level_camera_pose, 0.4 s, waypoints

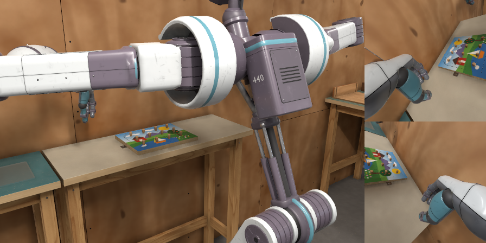R 179 398 1679, -4 100 1, -93 -4 36, 34, tips 21 31 154, 33 85 154, 9 85 155. L -385 391 1298, 1 100 3, -2 3 -100, 34, tips 22 -31 153, 34 -85 155, 9 -85 154. Base. Camera 552, 0 31 95, 100 1 0
R545600670496600501407496536034t500500500i500500500m500500500 L404598575501600503498503400034t500500500i500500500m500500500 B500500500

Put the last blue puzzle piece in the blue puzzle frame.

done
